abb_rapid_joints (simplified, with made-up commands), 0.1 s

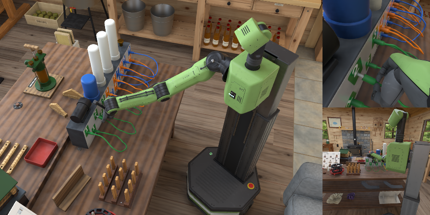R joints 40 32 57 -99 138, 553 -538 889, 46 -14 -88, -81 -47 -35, 0, tips 17 37 106, 19 54 108, 6 45 63, -10 43 56. Torso joints 726. Base. Camera 1105 499 2345, -45 -46 -76, -72 69 0
MoveAbsJ [39.5,32.5,57.0,-99.1,138.3], v10, fine, tool0;
g_MoveTo 0.0;
Set_thumb [16.6,37.0,106.2];
Set_index [18.7,54.0,108.4];
Set_middle [6.4,44.9,62.6];
Set_ring [-9.8,42.7,55.7];
Set_torso [726.3];
Set_base [0.0,0.0,0.0];

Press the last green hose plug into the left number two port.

MoveAbsJ [40.0,32.8,57.7,-100.2,138.0], v60, fine, tool0;
Set_thumb [18.6,48.0,100.2];
Set_index [20.7,43.0,101.4];
Set_middle [6.4,44.1,63.3];
Set_ring [-9.8,41.9,56.3];
